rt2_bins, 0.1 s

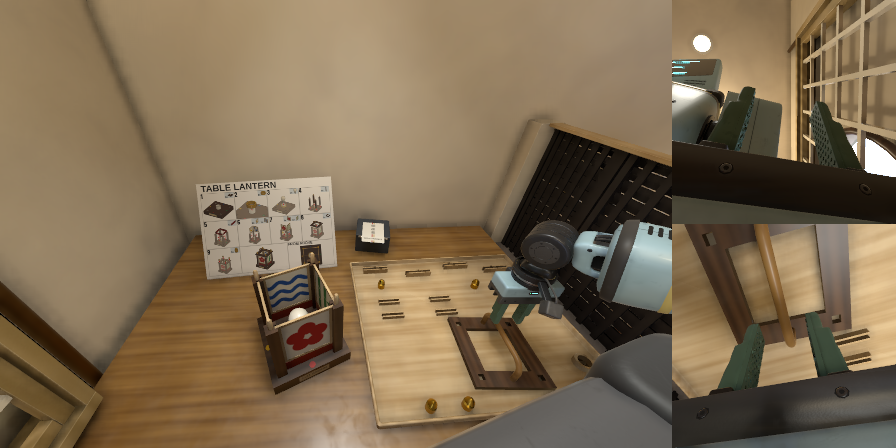R 315 -495 963, -2 -1 -100, 31 95 -1, 39. L 119 266 1051, 48 5 88, 4 100 -7, 52. Base. Camera 103 -26 1455, 78 -25 -57, -30 -95 0

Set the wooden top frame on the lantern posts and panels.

0 124 129 121 128 128 128 164 128 128 128 128 128 128 135 128 128 128
